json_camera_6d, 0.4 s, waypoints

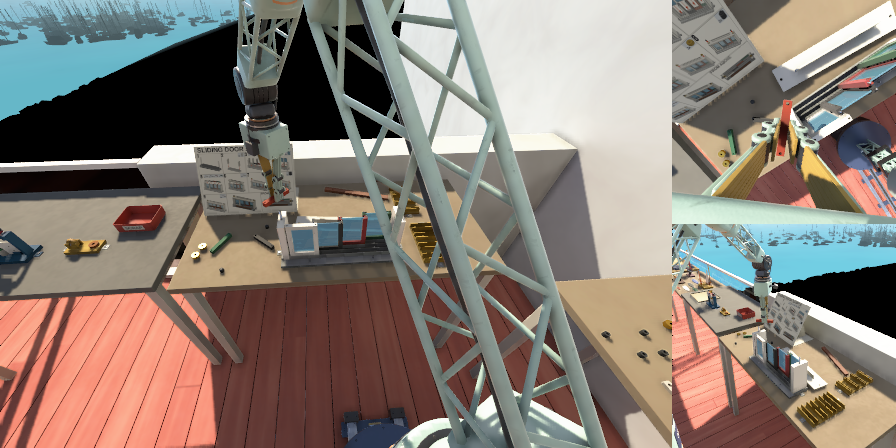R -205 -105 876, -1 72 70, 78 44 -44, 15. Base. Camera 782, 0 -72 -69
{"arm": {"position": [-0.205, -0.105, 0.876], "rotation": [0.624, -0.537, 0.567, 0.781, 0.441, -0.442], "gripper": 0.015}, "base": [0.000, 0.000, 0.000]}

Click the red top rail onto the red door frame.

{"arm": {"position": [-0.064, -0.109, 0.855], "rotation": [0.896, -0.309, 0.319, 0.444, 0.615, -0.651], "gripper": 0.000}, "base": [0.000, 0.000, 0.000]}
